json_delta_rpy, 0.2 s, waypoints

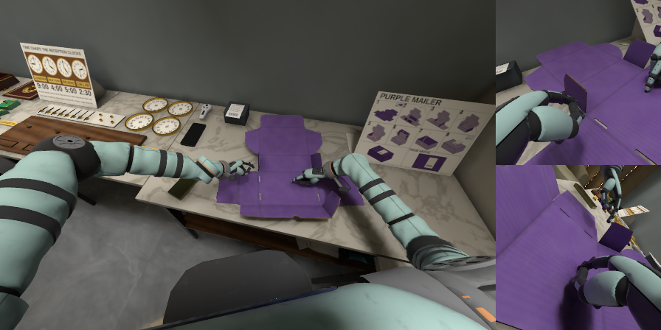R 412 -321 5, 4 5 -100, 47 88 6, 0, tips 27 65 79, 24 93 102, 5 34 54. L 454 -77 55, -24 -49 -84, -89 46 -1, 0, tips 28 -65 79, 24 -92 102, 5 -34 54. Base. Head -10 49. Camera 103 -14 615, 59 -11 -80, -17 -99 1

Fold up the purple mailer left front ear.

{"right": {"position": {"x": -0.7, "y": -1.6, "z": -11.7}, "rotation": {"roll": -3.0, "pitch": 1.3, "yaw": -0.3}, "thumb": {"thumb_x": 0.6, "thumb_y": 0.2, "thumb_z": 0.5}, "index": {"index_x": -2.3, "index_y": -14.3, "index_z": 4.1}, "middle": {"middle_x": 0.0, "middle_y": 0.1, "middle_z": 0.0}}, "left": {"position": {"x": -45.5, "y": 27.1, "z": -13.3}, "rotation": {"roll": -6.3, "pitch": 1.6, "yaw": 0.3}, "index": {"index_x": -0.2, "index_y": 0.0, "index_z": 0.0}, "middle": {"middle_x": 0.0, "middle_y": 0.0, "middle_z": -0.1}}}
